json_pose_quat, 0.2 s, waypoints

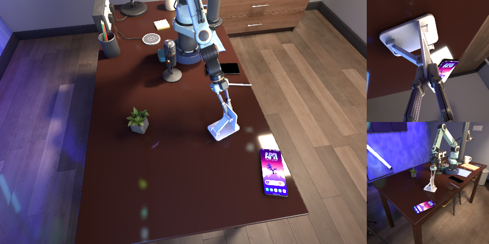R 273 368 113, 11 53 -84, -91 40 14, 4. Camera 703 505 677, -43 -33 -84, -59 81 -2
{"arm": {"position": [0.273, 0.368, 0.113], "rotation": [0.193, -0.507, 0.814, 0.206], "gripper": 0.004}}

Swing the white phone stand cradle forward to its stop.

{"arm": {"position": [0.273, 0.367, 0.112], "rotation": [0.193, -0.507, 0.815, 0.206], "gripper": 0.024}}
